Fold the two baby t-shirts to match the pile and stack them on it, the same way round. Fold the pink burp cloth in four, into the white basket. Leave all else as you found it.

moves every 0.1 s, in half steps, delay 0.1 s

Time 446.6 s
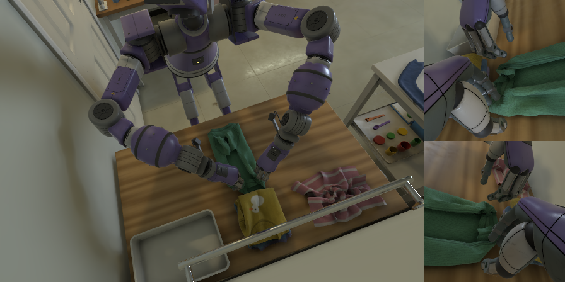C559 R491701325500600500599500489029t515525624i521569625m504569625r487570621e401639357 L523701334500600499570501571030t515475624i521431625m504431625r487430622e566616410

R505524504501488498500 L484524497502506499500
R503526503501492498500 L488524498500504500500
R502526501500494500500 L490526499500504500500
R502524501 L496524501500504500500
R502522501 L496522499
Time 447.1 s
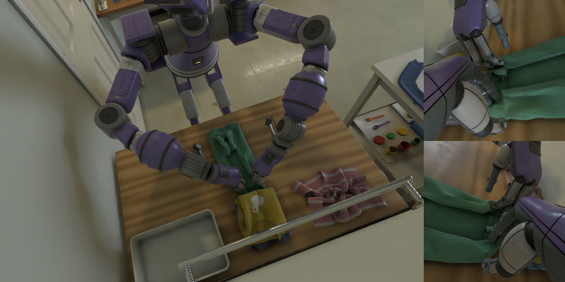C559 R492707325500600500600500497029t515525624i521569625m504569625r487570621e403643357 L520707334500600500573500568030t515475624i521431625m504431625r487430622e564621407

R501518502 L498518499
R501512502500498500500 L498514501
hold
R500502500
hold
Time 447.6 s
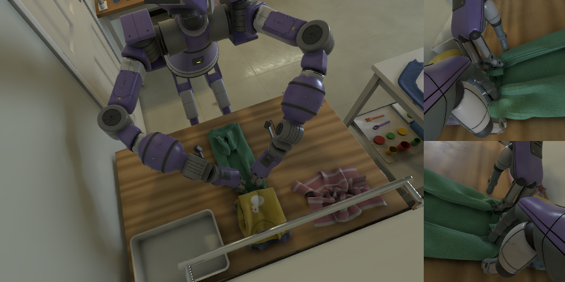C559 R492711326500600500600500498029t515525624i521569625m504569625r487570621e404646357 L520711334500600500574500568030t515475624i521431625m504431625r487430622e564624406

hold
R498502499 L502502501
R500506500 L502504501
R500508500 L500506500
R500508500 L500506500
R500506500 L500508500
R500506500
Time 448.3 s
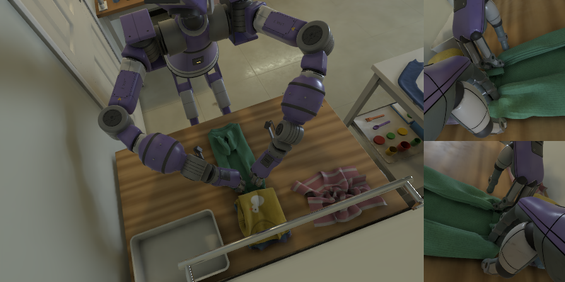C559 R492712326500600500600500498029t515525624i521569625m504569625r487570621e404646357 L520711334500600500574500568030t515475624i521431625m504431625r487430622e564624406

Rt500503500i500499500r500495500 L500506500t501499500r500504500
R500506500t501507499i500497500m500498500r500494500 Lt501492498i500504499m500502499r500505500
R500508500t500502500i500499500m500499500r500497500 L500508500t500498500i500501500m501500500r500503500
Rt500499500r500502500 Lt501491498i500505499m500502499r500502500
Lt501486496i500508498m500504499
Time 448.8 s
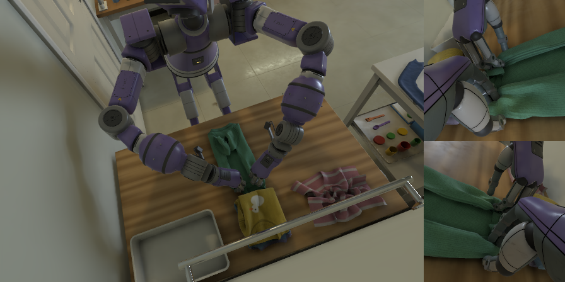C559 R492712326501600500600499498024t515528624i521567625m504567625r487566621e405647357 L519712334500600500574501568023t515471623i521433625m504432624r487434622e564625406

Lt501484495i500510498m500505499r500502500
Rt500503500i500499500r501497500 L502508501t502482493i500512497m500506499r500502500
R498508499t501510498i500495499m500498500r501495500 L500508500t501490496i500508498r500503500
Rt501517495i500491498m500496499 Lt500496500i499505499r500503500
Rt501516495i500490498m500495499r500497500 Lt500502502i499503500m500501501r500503500
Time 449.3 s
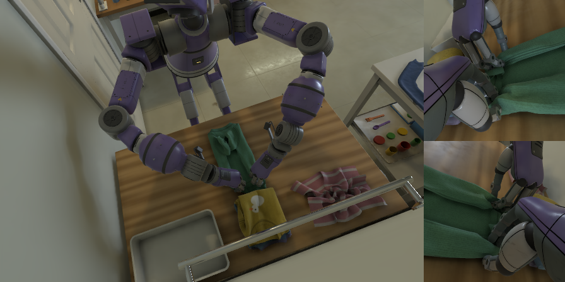C559 R492712326501600500600499498019t516532623i521565625m504566624r488564621e405647357 L519712334500600500574501568001t516456619i521440623m504438623r487438622e564625406

Rt501508498i500495499m500497500 L501508502t500504502i500501500m500500501r500503500
Rt500499501i500499500r500498500 Lt500505502i500500501m500500501r500503500
R500508500t500496502i500501501m500500501r500498500 Lt499505502
Rt500495502r500497500 Lt499506502i500499501m500499501
R498508499t500495502i500502501 L502510501i500498501
